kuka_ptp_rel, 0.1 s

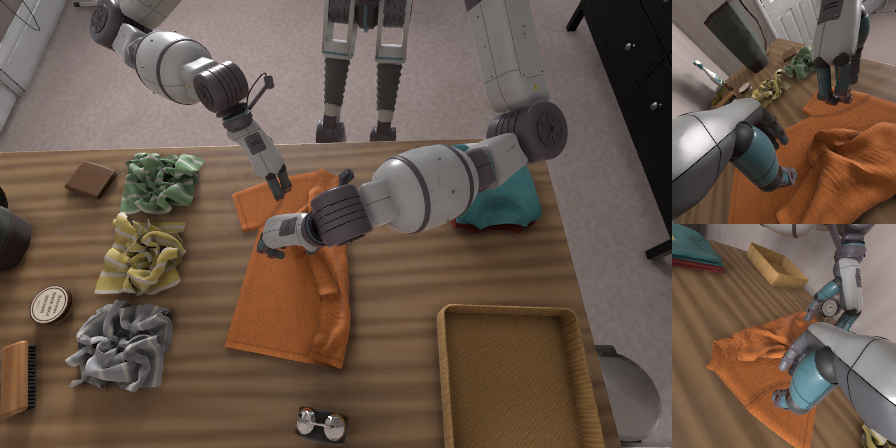R joints 56 55 -47 134 45 -69 25, 534 -121 857, 0 0 -100, 77 64 0, 36, tips 21 30 153, 29 86 154, 6 86 154. L joints 80 28 -56 95 77 -74 -32, 707 -28 880, 0 1 -100, -10 99 1, 44, tips 21 -26 153, 30 -90 154, 6 -91 154. Torso joints 446. Base. Camera 964 157 1641, -39 -13 -91, -19 98 -6

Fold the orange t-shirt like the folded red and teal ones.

R: PTP_REL {A1 -0.73, A2 0.48, A3 -0.02, A4 0.08, A5 -0.39, A6 0.69, A7 -0.06}
R: GRIP(36.2)
L: PTP_REL {A1 -0.67, A2 0.19, A3 -0.25, A4 1.60, A5 -0.80, A6 0.22, A7 1.26}
